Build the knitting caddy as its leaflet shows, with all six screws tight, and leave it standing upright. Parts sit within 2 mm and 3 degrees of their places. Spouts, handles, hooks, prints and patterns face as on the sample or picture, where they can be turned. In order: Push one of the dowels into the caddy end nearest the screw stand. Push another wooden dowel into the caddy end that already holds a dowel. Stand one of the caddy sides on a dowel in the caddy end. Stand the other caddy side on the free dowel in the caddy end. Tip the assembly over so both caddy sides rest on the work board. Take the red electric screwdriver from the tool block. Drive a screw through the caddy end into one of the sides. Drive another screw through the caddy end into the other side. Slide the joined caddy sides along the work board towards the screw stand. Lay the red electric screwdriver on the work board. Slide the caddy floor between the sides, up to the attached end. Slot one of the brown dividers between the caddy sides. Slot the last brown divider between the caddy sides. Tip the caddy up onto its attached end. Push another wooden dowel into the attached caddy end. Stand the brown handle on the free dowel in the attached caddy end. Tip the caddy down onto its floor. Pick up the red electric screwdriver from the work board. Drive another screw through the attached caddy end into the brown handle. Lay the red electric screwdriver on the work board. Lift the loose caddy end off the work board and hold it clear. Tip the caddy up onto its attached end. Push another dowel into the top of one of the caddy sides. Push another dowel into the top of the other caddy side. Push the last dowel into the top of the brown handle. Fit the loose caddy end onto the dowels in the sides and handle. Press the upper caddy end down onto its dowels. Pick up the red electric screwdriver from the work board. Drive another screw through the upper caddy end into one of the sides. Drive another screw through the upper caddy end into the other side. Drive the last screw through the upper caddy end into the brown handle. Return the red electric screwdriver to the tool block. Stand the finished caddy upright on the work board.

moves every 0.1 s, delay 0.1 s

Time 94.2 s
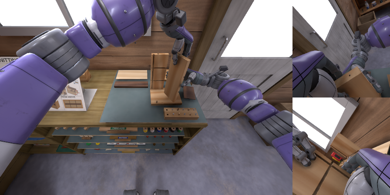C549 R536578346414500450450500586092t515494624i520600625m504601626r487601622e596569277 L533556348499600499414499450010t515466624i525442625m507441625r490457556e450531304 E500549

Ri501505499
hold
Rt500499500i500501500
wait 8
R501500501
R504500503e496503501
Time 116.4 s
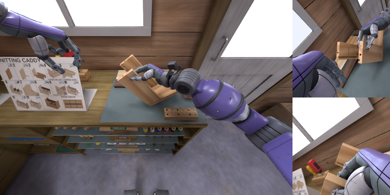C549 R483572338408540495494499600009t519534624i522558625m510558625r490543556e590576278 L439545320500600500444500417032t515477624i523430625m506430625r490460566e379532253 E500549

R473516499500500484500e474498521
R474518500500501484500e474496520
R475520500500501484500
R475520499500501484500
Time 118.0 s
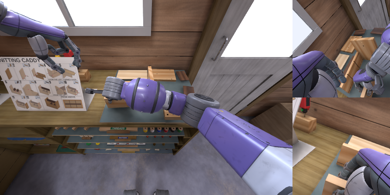C549 R451609337471596498494500600010t517534624i522558625m506558625r490543556e540570295 L439545320500600500444500417032t515477624i523430625m506430625r490460566e379532253 E500549

R497506499e493492503
hold
hold
hold
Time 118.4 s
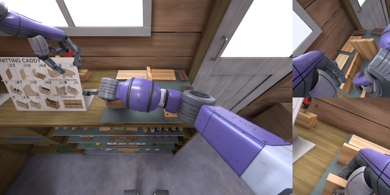C549 R450610337474596499494500600009t517534623i522558625m506558625r490543556e539567296 L439545320500600500444500417032t515477624i523430625m506430625r490460566e379532253 E500549

hold
R499506499500500499500
hold
hold
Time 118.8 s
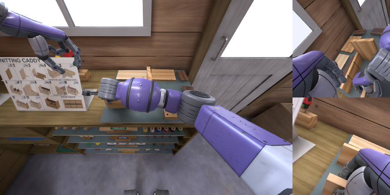C549 R450609337474597499494499600009t517534623i522558625m506558625r490543556e538567296 L439545320500600500444500417032t515477624i523430625m506430625r490460566e379532253 E500549

R500504499e501498502
R500503500e501495503
R500501500
R500500500
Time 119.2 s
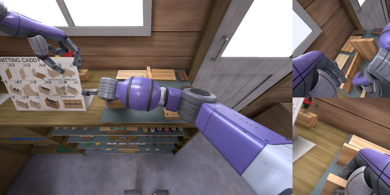C549 R450609337475597499494499600009t518534624i522558625m506558625r490543556e539565297 L439545320500600500444500417032t515477624i523430625m506430625r490460566e379532253 E500549

hold
hold
R500501500t502520493i500490496m499489495
Rt500502500i500499500m500499500
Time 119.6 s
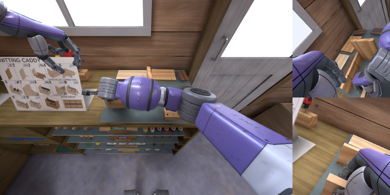C549 R450609337474597499494500600010t518534624i522558625m506558625r490543556e539565297 L439545320500600500444500417032t515477624i523430625m506430625r490460566e379532253 E500549

Rt500499500i500501500m500501500
R500501500t500499500i499502500m500501500
Rt500499499m500502499
Rt500498500i499502500m500502500
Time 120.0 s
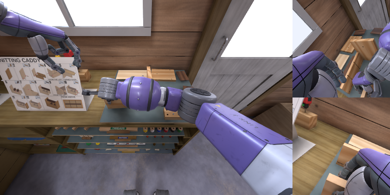C549 R450609337474597499494500600014t518531624i522561626m506561626r490543556e539565297 L439545320500600500444500417032t515477624i523430625m506430625r490460566e379532253 E500549

Rt499492500i500508500m500509500r500499503
Rt498488500i501512500m500513500r500498506
Rt498491501i502510500m500510500r500497507
Ri502506500r500498506
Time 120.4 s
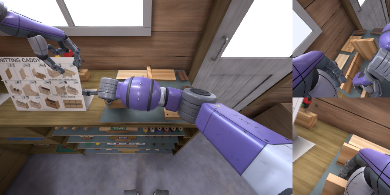C549 R450609337474597499494500600036t516521624i522571626m506572625r490541561e539565297 L439545320500600500444500417032t515477624i523430625m506430625r490460566e379532253 E500549

Rr500499505
hold
Rr500500503
Rr500501503
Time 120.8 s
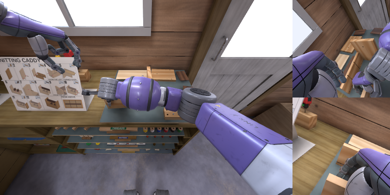C549 R450609337475597499494500600038t516520625i523573626m506573625r490540565e539565297 L439545320500600500444500417032t515477624i523430625m506430625r490460566e379532253 E500549

Rr500501503
Rr500501503
hold
hold
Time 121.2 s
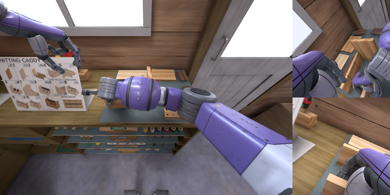C549 R450609337475597499494499600038t516520625i523573626m506573625r490540567e539565297 L439545320500600500444500417032t515477624i523430625m506430625r490460566e379532253 E500549

R501501500
R502498500
R503491501r500500501
R505481501r500500499
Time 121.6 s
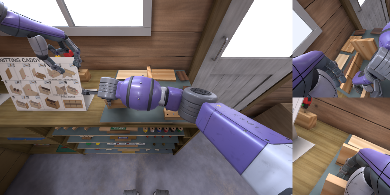C549 R451607337475597499494500600038t516520625i523573626m506573625r490541568e540565297 L439545320500600500444500417032t515477624i523430625m506430625r490460566e379532253 E500549

R508474500
R511472500r500500498
R517471499500498500500e517485507
R527473497500497498500e527485507
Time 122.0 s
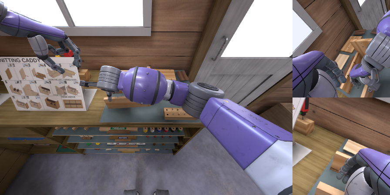C549 R456596337474597499493499600038t516520625i523573626m506573625r490541566e545560300 L439545320500600500444500417032t515477624i523430625m506430625r490460566e379532253 E500549

R536474495500495498500e535486505
R544476493500493497500
R548476493501492496500
R549478493501493496500
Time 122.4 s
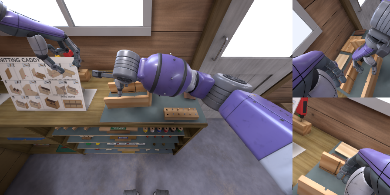C549 R474585334479598498484499599038t516520625i523573626m506573625r490541566e562554301 L439545320500600500444500417032t515477624i523430625m506430625r490460566e379532253 E500549

R549478492501493497500
R549478492501492496500e547484488
R549478492500492496500e546482485
R549477493500493496500e544483482
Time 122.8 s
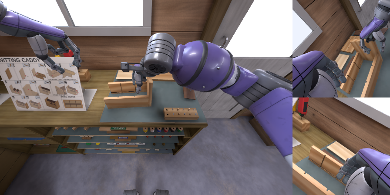C549 R495575331484599498473498596038t516520625i523573626m506573626r490541566e582548296 L439545320500600500444500417032t515477624i523430625m506430625r490460566e379532253 E500549

R550478493501492496500e543485478
R549477492501492496500e542485475
R549478492500493497500e539485472
R549477492501493497500
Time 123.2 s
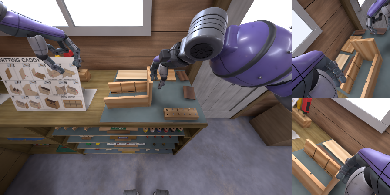C549 R516565328489599498463498593038t516520625i523573626m506573625r490541566e600542285 L439545320500600500444500417032t515477624i523430625m506430625r490460566e379532253 E500549

R549478493501492496500
R549477493501492496500
R549477493500493496500
R549478492500493496500
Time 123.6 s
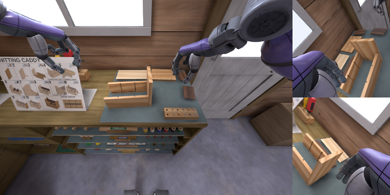C549 R537556325494600499452498588038t516520625i523573626m506573626r490541566e613537271 L439545320500600500444500417032t515477624i523430625m506430625r490460566e379532253 E500549

R548478492501493497500
R546479493501493497500
R539483494501494497500
R528488496500495497500
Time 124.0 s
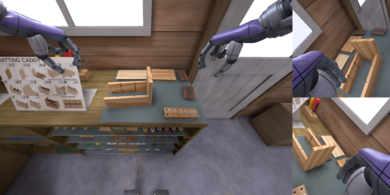C549 R557547322498600500444499583038t516520625i523573626m506573626r490541566e621533258 L439545320500600500444500417032t515477624i523430625m506430625r490460566e379532253 E500549

R515493498
R507497499
R501500500500500500500
R500500500
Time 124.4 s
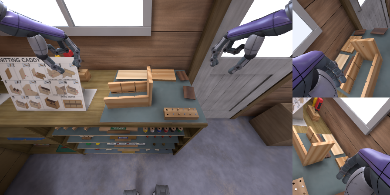C549 R561545321500600500442500581038t516520625i523573626m506573626r490541566e622533256 L439545320500600500444500417032t515477624i523430625m506430625r490460566e379532253 E500549

hold
B501501501
B503505505
B505511511
B508518517
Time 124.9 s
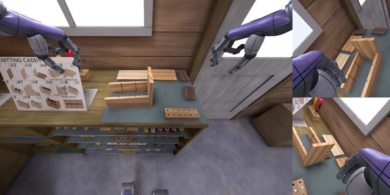C549 R561545321499600500442500581038t516520625i523573626m506573626r490541566e621533256 L439545320500600500444500417032t515477624i523430625m506430625r490460566e378532253 E500549

B511524522
B513529526
B515532529
B515534531
